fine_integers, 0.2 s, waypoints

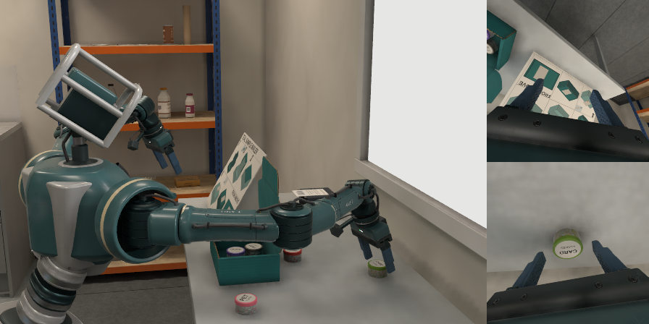R 627 -433 839, 32 -11 -94, 33 94 0, 85. L 418 194 1021, 41 -6 -91, 14 99 0, 85. Base. Camera -545 -1191 1414, 66 72 -22, 74 -68 -1
62703,-43252,83854,4715,27554,-768,8500,41793,19389,102100,1854,27107,-460,8471,0,0,0

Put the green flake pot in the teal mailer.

62801,-43250,82554,4704,27535,-765,8500,41790,19392,102080,1855,27107,-461,8471,-5,16,-2
